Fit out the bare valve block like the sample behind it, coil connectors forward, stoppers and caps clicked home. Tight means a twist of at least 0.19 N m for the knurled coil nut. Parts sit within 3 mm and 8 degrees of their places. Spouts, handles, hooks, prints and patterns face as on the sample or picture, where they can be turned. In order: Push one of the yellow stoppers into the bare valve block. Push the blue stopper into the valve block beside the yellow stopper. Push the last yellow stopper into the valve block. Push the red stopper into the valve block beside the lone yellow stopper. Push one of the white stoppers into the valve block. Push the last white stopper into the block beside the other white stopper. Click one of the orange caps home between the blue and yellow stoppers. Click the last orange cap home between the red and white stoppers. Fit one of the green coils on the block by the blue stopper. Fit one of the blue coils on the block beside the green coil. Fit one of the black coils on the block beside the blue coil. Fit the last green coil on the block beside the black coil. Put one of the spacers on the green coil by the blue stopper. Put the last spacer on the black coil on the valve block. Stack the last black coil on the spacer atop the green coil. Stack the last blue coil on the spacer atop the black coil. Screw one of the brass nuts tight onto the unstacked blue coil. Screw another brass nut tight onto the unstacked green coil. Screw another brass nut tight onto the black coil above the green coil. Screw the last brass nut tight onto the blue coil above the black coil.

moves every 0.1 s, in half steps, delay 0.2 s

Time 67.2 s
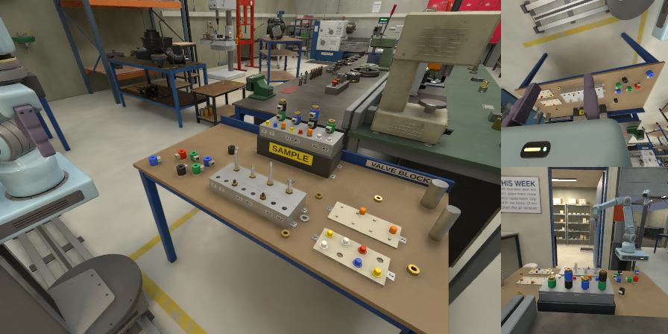C533 R405547337500600500421500562072e348475391

hold
B500498500
B500493500
B500486500
B501478500
B501471501
B501465501
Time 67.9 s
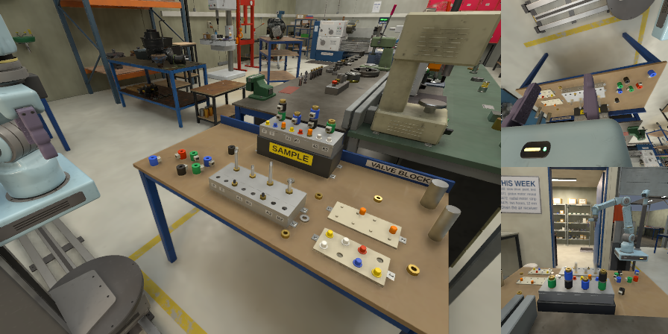C533 R408547334500600500421500562072e350475389

B501458501
B501453500
B501448500
B501443501
B501438501
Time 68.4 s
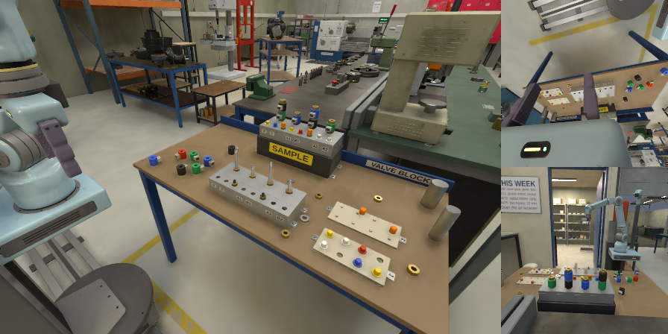C533 R428547320500600500421500562072e371475374

B501435501
B502434501
B502432501
B501431501
B501430501
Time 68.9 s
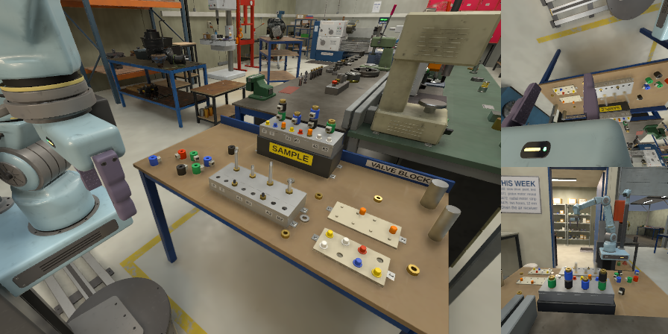C533 R454547302500600500421500561072e393475358

B501430501
B501432501
B501433501
B501435501
B501439501
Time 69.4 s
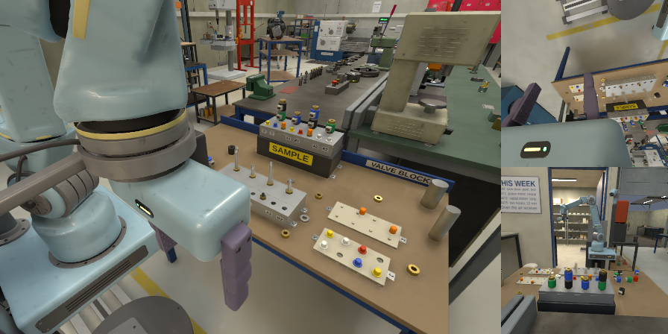C533 R484547280500600500421500561072e423475335

B501443501
B501448501
B500454501
B500459501
B501465500
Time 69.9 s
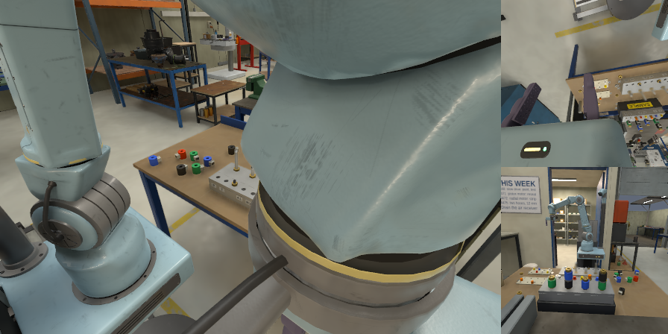C533 R511547260500600500421500561072e453475313

B501471500
B500479500
B500486500
B500493500
hold
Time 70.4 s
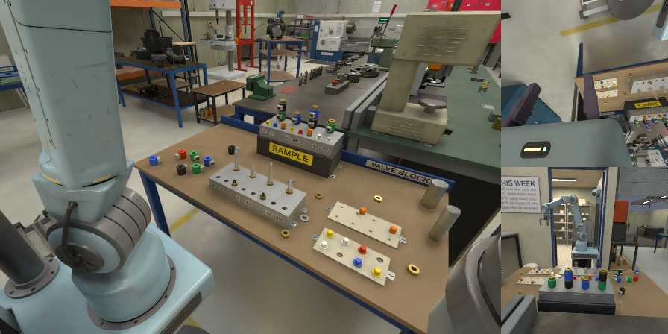C533 R523547252500600500421500561072e465475305

hold
hold
hold
hold
hold
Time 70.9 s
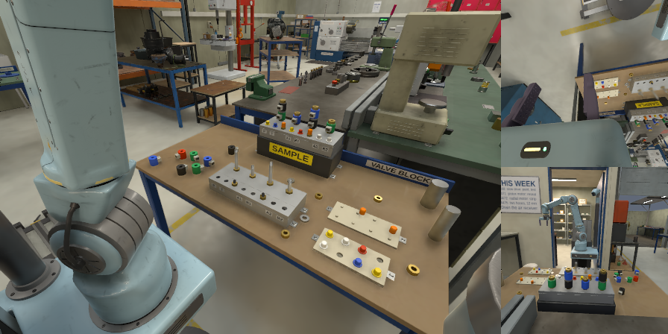C533 R523547252500600500421500561072e465475305

R504502512
R509510528
R516528556
R523546579
R528560594
R530566597
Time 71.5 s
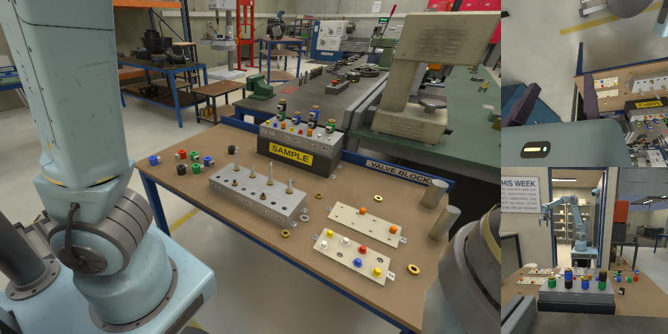C533 R525550258500600500421500561072e464475306

R530570597
R529568596501498498460
R529570596501498498460
R529570596500500500460
R529572599500500500464
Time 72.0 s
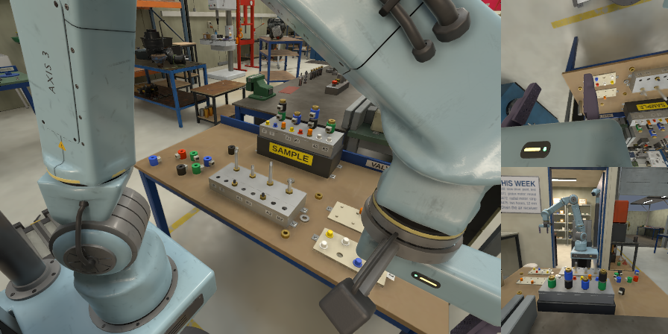C533 R533567284500600500420500560070e468476312

R529572596
R528570594
R530570595
R529572596
R529572596
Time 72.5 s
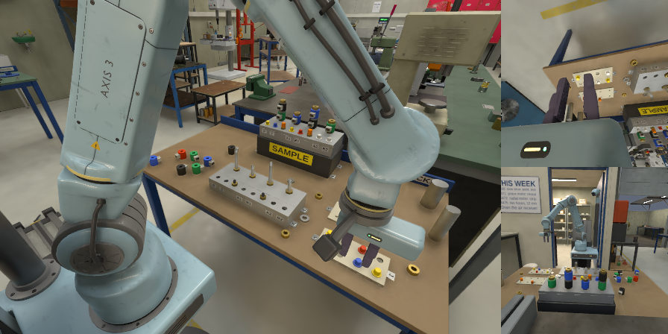C533 R541587310500600500420500560024e482481322

R529570596
R529570596
R529572596
R529572596
R527570595
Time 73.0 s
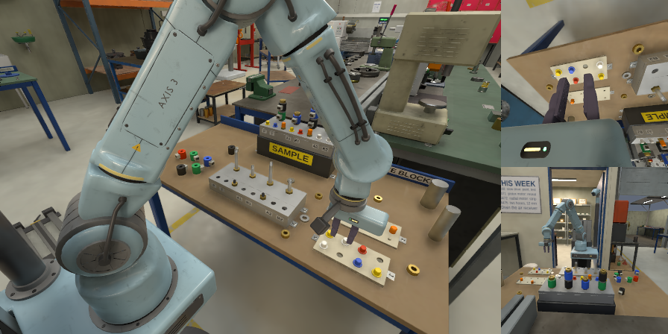C533 R549606336500600500420500560024e497493337

R527568591e534564567
R525566580e530564560
R519562565e525560548
R512548538e520542528
R506534517e515526514
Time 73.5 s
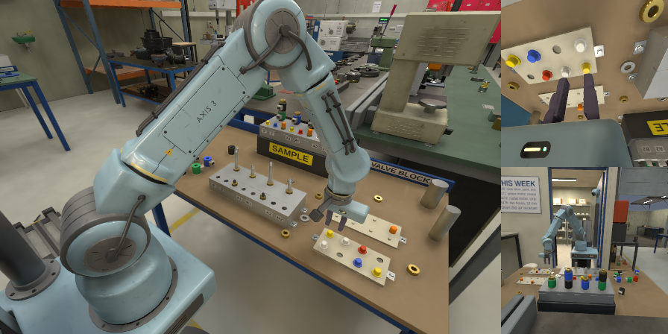C533 R557627362500600499420500560024e509513357

R502516504e508512502
Re503504499
hold
hold
R502516497
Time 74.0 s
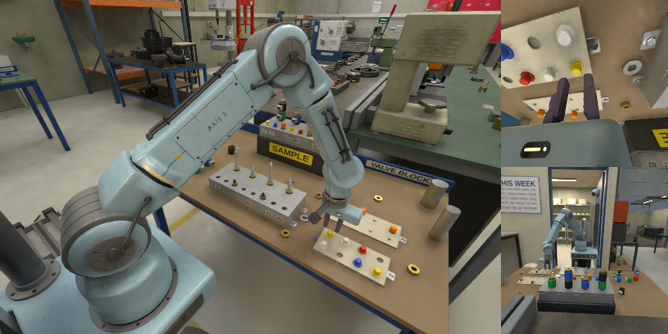C533 R559633366500600500420500560024e511516359

R503530495
R505534496
R504528498500498500476
R501516498
hold
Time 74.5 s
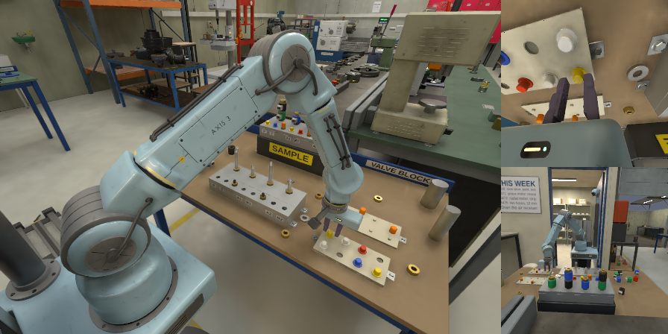C533 R559639365500600500420500560024e515521359

R500500500
hold
hold
R500498500
R500484500
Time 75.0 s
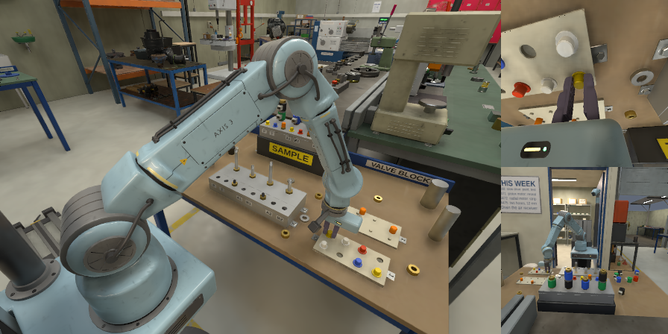C533 R559640365500600500419500559014e515521358

R496466502
R476448516
R453438532
R426440549
R409450560
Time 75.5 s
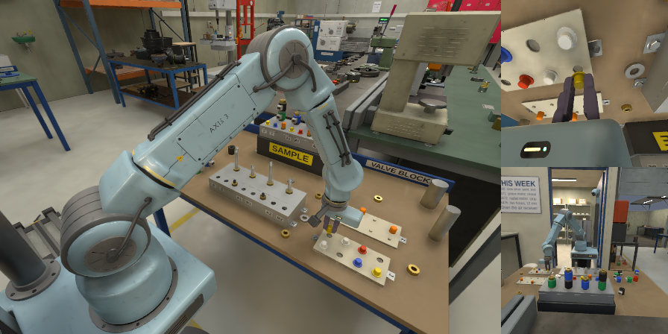C533 R558634366500600500419500559014e511516359

R400458566
R398464570e413462537
R399472568e416472536
R396478568e418476532
R395484570e420482532
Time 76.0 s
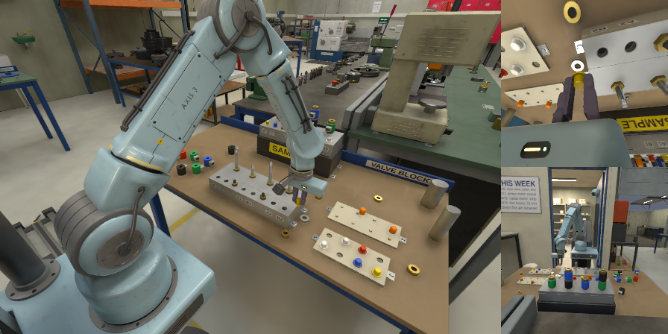C533 R534620383501600500420501559014e489503367

R394488572e420488532
R392494571e422494530
R396498568e424500529
R396504568e426506530
R394508572e427510533
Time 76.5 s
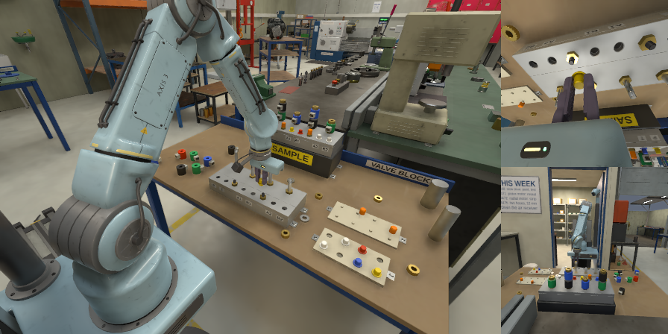C533 R505616402500600500420501559014e467498375

R395514570e429516532
R403518565e433520530
R413522555e442526531
R430524547e454526526
R457526530e475524522
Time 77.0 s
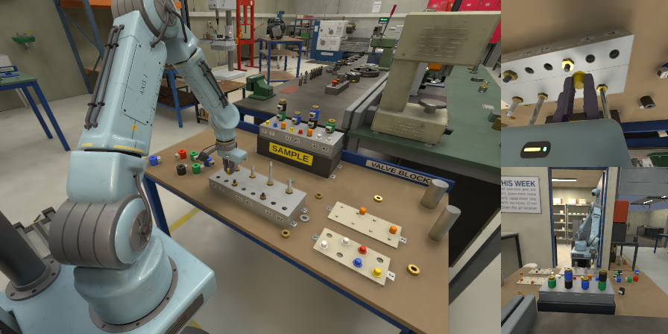C533 R478619421501600500420501559014e447502384

R480526514e492518516
R493516503e501510510
Re501502503
hold
hold
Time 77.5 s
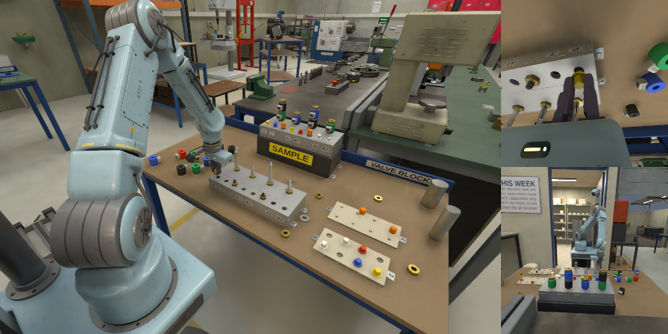C533 R467625428500600500419500559014e441507389

R504508500
R509516501
R506522501
R503524499
R500524500
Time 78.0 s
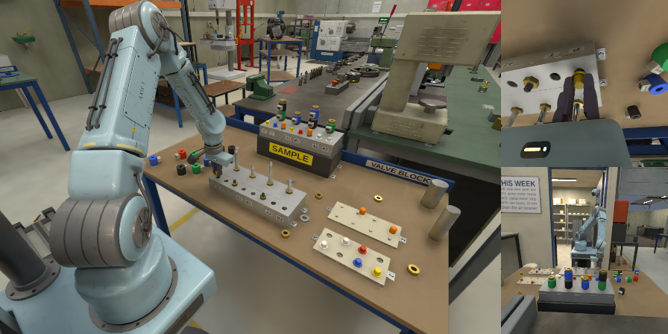C533 R468628428500600500420500559014e442509391

R500526500
R500530500
R500538500499500502500
R500538500
R500536500
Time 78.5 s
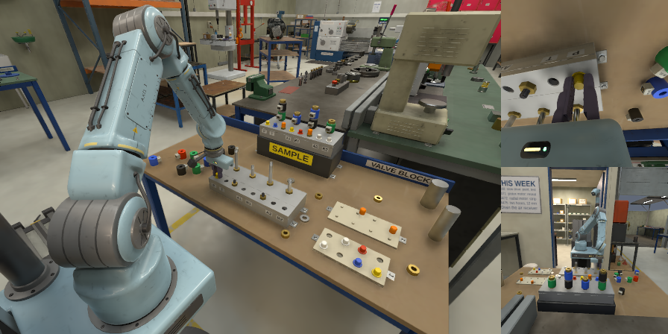C533 R468630428501600500420501559014e443510392

R500526500
R500516500
R500506500
R500500500
R500498500
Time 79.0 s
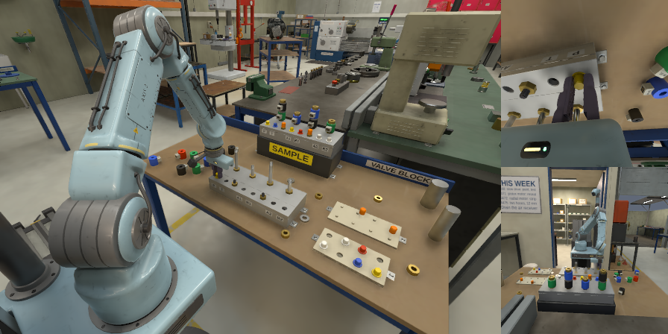C533 R468630428500600500419500559014e443510392

hold
hold
R500498500500500500510
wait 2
R503498499
R500490500
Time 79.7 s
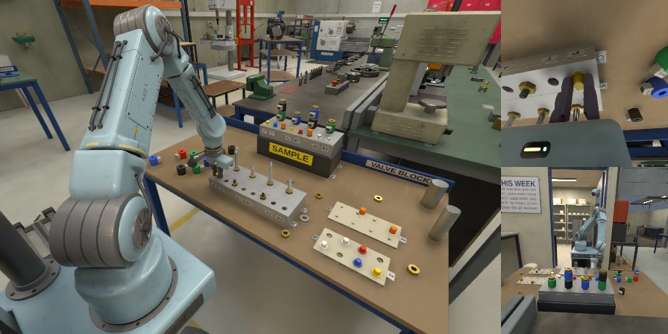C533 R468630428500600500419500559025e443510392

R499474502
R505462496
R517458487
R542466465
R570476442
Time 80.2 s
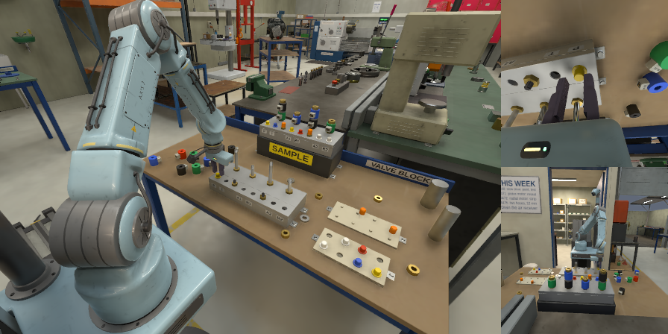C533 R469624427500600500419500559025e442505388

R588488427e562476470
R595496424e571484470
R597502420e578490470
R598506418e581494469
R596510422e581498469
